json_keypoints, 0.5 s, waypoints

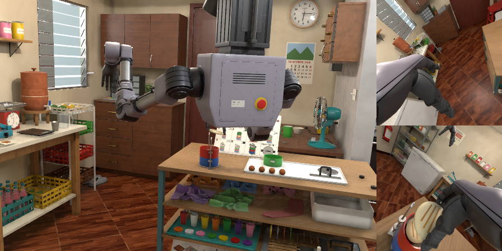R 616 -129 997, 8 31 -95, 24 92 32, 79, tips 17 -25 118, 23 70 126, 5 69 127, -11 40 66, -27 38 59. L 592 424 1214, 0 0 -100, -100 0 0, 96, tips 15 12 123, 26 -105 124, 5 -106 125, -16 -106 122, -40 -102 103. Base. Camera -1178 521 1357, 95 -27 -18, -26 -96 4
{"right": {"points": [606.4, -166.7, 1111.0, 603.8, -174.7, 981.5, 627.4, -83.9, 1013.2], "thumb": [17.0, -24.6, 117.7], "index": [22.5, 70.2, 126.3], "middle": [5.0, 68.6, 126.8], "ring": [-11.3, 40.1, 65.6], "little": [-27.0, 37.6, 59.1]}, "left": {"points": [592.2, 424.3, 1333.8, 534.2, 424.4, 1213.8, 650.2, 424.4, 1213.8], "thumb": [15.0, 12.0, 123.1], "index": [25.9, -105.4, 124.4], "middle": [5.0, -106.2, 125.3], "ring": [-16.1, -106.3, 121.7], "little": [-39.7, -102.0, 103.2]}, "base": [0.0, 0.0, 0.000]}

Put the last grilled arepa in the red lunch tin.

{"right": {"points": [624.9, -135.3, 1067.0, 624.9, -134.7, 939.8, 643.8, -57.5, 968.2], "thumb": [16.2, -18.5, 121.0], "index": [21.7, 61.1, 124.2], "middle": [5.0, 60.1, 124.3], "ring": [-11.3, 40.1, 65.5], "little": [-27.0, 37.4, 59.9]}, "left": {"points": [592.4, 424.6, 1334.1, 534.4, 424.6, 1214.1, 650.4, 424.6, 1214.1]}}
